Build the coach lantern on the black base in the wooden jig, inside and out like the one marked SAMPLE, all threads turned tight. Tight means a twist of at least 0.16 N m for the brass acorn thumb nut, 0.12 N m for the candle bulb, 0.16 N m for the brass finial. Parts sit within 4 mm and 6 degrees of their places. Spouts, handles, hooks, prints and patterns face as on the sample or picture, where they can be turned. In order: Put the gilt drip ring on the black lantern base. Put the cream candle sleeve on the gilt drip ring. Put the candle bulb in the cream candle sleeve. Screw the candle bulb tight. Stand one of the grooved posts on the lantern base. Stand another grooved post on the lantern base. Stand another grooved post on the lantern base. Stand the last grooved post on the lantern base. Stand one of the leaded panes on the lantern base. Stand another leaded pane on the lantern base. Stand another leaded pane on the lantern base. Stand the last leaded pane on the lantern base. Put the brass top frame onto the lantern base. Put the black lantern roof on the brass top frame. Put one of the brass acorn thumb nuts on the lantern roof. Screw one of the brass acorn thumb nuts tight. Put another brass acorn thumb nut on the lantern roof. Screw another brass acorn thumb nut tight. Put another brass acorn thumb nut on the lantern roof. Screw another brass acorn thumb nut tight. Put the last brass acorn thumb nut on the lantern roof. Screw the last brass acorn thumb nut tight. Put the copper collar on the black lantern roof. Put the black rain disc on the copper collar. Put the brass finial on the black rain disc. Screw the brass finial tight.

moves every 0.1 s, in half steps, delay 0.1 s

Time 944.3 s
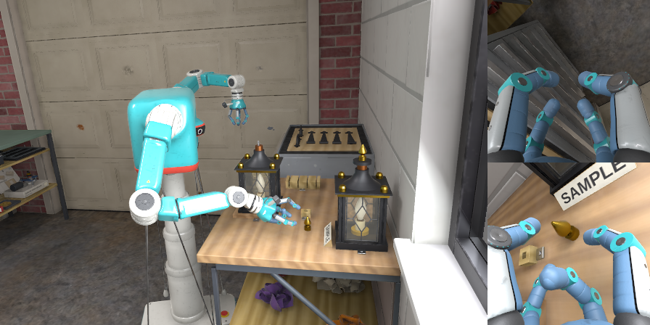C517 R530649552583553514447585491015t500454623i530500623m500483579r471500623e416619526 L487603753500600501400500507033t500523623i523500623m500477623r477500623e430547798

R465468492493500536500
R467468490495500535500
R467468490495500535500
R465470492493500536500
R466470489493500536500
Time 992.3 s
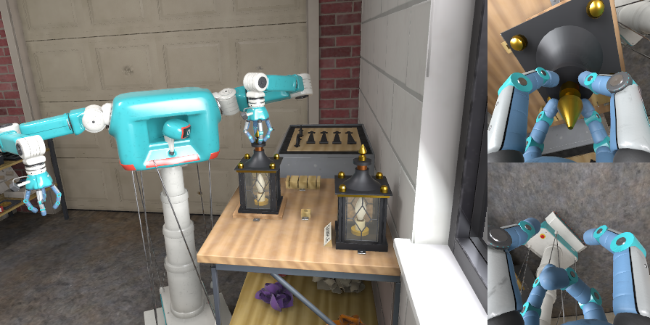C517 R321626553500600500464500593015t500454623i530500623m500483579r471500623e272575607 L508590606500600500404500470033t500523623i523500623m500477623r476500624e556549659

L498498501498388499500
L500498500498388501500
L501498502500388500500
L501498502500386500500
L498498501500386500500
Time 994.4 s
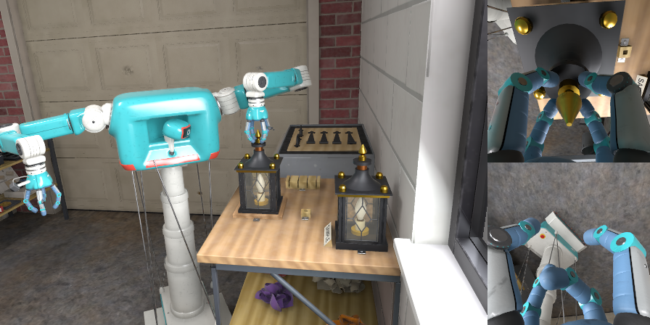C517 R321626553500600500464500593015t500454623i530500623m500483579r471500623e272575607 L507590606500600500587500549032t500523623i523500623m500477623r476500624e554541662

L501498502500504500500t500494500i495500500m500504500r506500500
Lt500494500i494500500m500506500r506500500
L499496502500504500500t500494500i494500500m500506500r506500500
L498496501500504500500t500499500i494500500m500506500r506500500
L498498501500504500500i499500499m500506499r507500499
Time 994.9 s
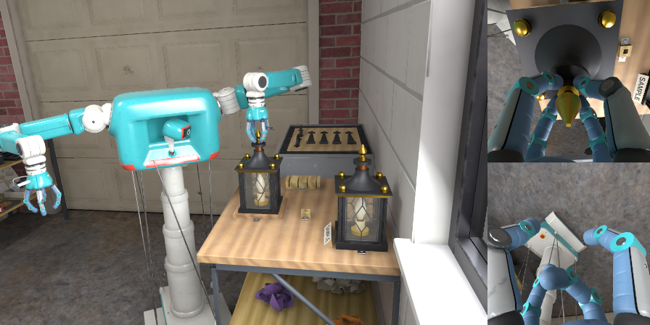C517 R322626553500600500464500593015t500454623i530500623m500483579r471500623e272575607 L508590606500600500589500546019t500516624i517500624m500483624r484500624e554541662

L498498501500504500500t500491495i489500494m500510495r511500494
L500498500500512500500t500479488i474500483m500524484r525500483
L500498500500546500500t500475485i469500478m500529479r530500477
L498496501500582500500t500477486i470500479m500528480r529500479
L498496501500602500500r528500480
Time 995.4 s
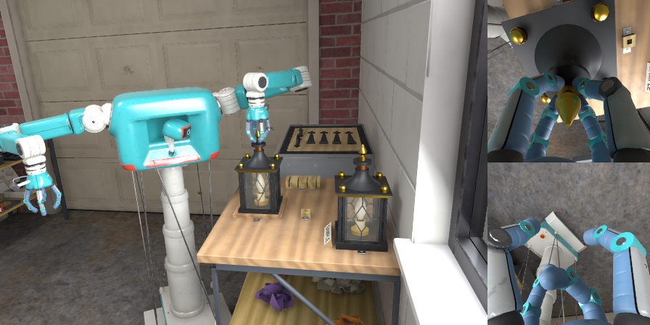C517 R321626553500600500464500593015t500454623i530500623m500483579r471500623e272575607 L508590606500600500597500523015t500514623i515500623m500486623r487500623e554542662

L500496500500610500500
L500496500500612500500e500500500
L500496500500614500500
L500496500500614500500
L500496500500612500500t500476484i467501476m500531476r531501476
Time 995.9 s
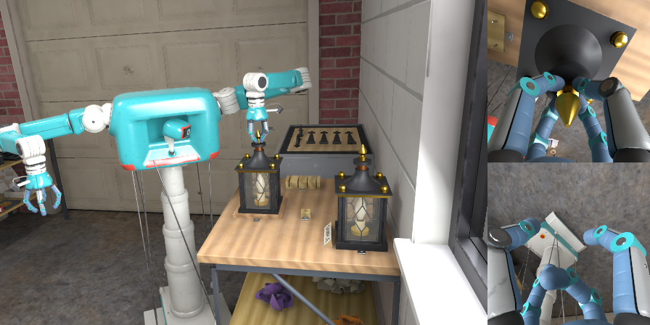C517 R321626553500600500464501593015t500454623i530500623m500483579r471500623e272575607 L507590606500600500571500429015t500514623i515500623m500486623r487500623e555543661

L500496500500612500500t500474482i466501474m500533474r533501474
L500496500500614500500t500472480i463501470m500535470r535501470
L502496499500614500500t500471479i462501468m500537468r536501468
L502494499500614500500i462501468
L499494498500612500500i463501469r537501468
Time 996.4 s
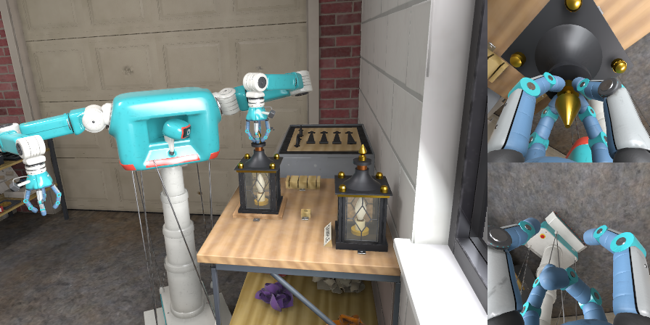C517 R321626553500600500464501593015t500454623i530500623m500483579r471500623e272575607 L507590607500600500475500403015t500514623i515500623m500486623r487500623e555546661

L501496498500614500500e501506498
L501494498500614500500
L499494498500612500500
L499494498500612500500
L499494498500614500500
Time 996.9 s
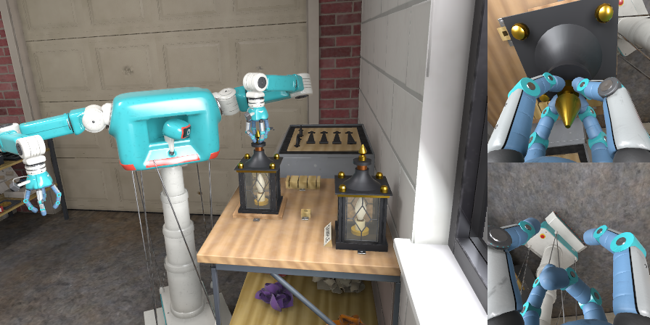C517 R322626553500600500464501593015t500454623i530500623m500483579r471500623e272575607 L507590607500600500404500473014t500514623i515500623m500486623r487500623e555549660

L499494498500614500500e501506498
L499494496500612500500
L499494496500614500500
L499494498501614502500
L499494498501614502500
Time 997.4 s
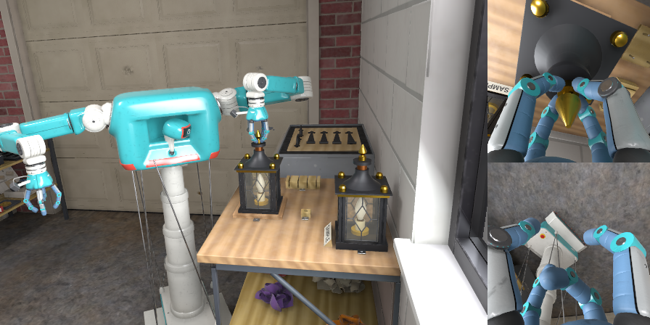C517 R322626553500600500464501593015t500454623i530500623m500483579r471500623e272574607 L508590607500600500428500570014t500514623i515500623m500486623r487500623e556552658

L497494497500614500500
L498494499498612501500e498506494
L498494499498612501500
L498494499500610500500
L498494499500600500500
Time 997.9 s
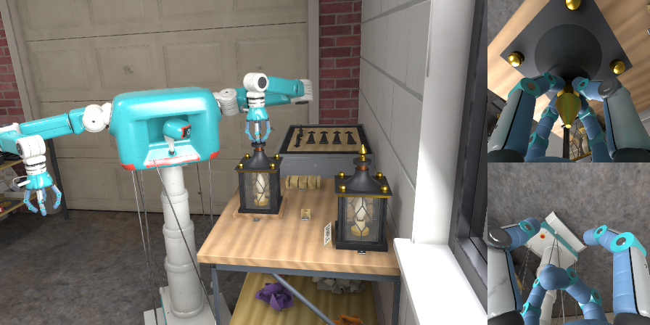C517 R322626553500600500464500593015t500454623i530500623m500483579r471500623e272574607 L508590607500600500524500597014t500514623i515500623m500486623r487500623e556555658

L498494499500560500500
L498494499500522500500
hold
Li463501469m501536468r537501467
Lt500477486i470501479m501530478r530501478
Lt500492496i488500494m500512494r512500494
L498494499500496500500t500501500i501500500m500499500r499500500
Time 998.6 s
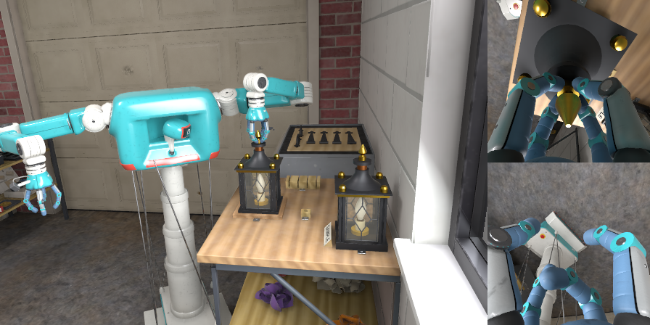C517 R322626553500600500464500593015t500454623i530500623m500483579r471500623e272574607 L508590606500600500558500582015t500514623i515500623m500486623r487500623e556557657

L498494501500494500500t500502500i502500500m500498500r498500500
L498496501500492500500t500502500i502500500m500497500r497500500
L498498501498482501500t500503499i503500499m500496499r497500499
L498498501498466501500t500507499i507500500m500493500r492500500
L501498502500434500500t500507499i505500500r493500500
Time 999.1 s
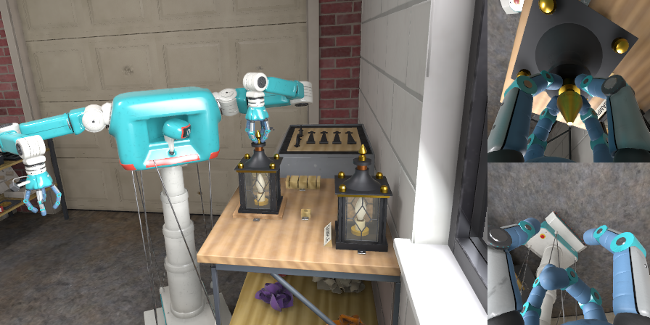C517 R321626553500600500464500593015t500454623i530500623m500483579r471500623e272574607 L507590606500600499549501587023t500519624i519500623m500482623r483500623e556557657

L501498502500404500500t500504499r495500500
L501498502500390500500t500501500e500484508
L499498502500388500500t500499500
L498498501500386500500
L500498500500386500500
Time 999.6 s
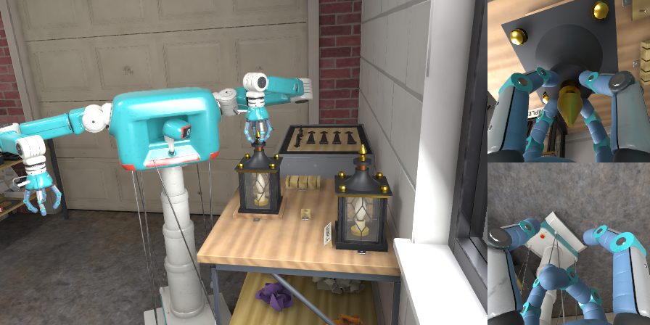C517 R321626553500600500464500593015t500454623i530500623m500483579r471500623e272575607 L507590606500600500461500592034t500524623i523500623m500477623r477500623e556554658

L501498502498388501500
L501496502498388501500e499482509
L499496502500388500500
L500498500500386500500
L500498500500386500500
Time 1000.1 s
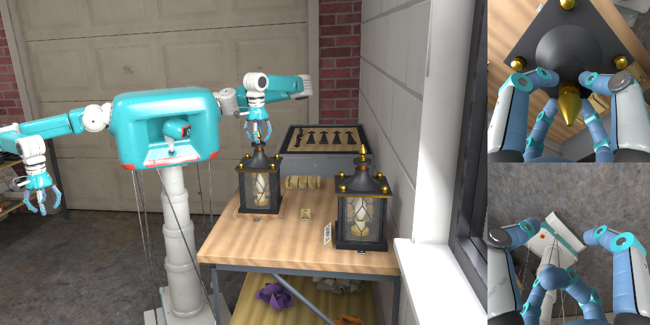C517 R321626553500600500464500593015t500454623i530500623m500483579r471500623e272574607 L507590606500600500401500513033t500523623i523500623m500477623r477500623e556550659

L501498502499386498500
L499498502499388498500
L498498501498388501500e497486505
L500498500498386501500
L501496502500386500500
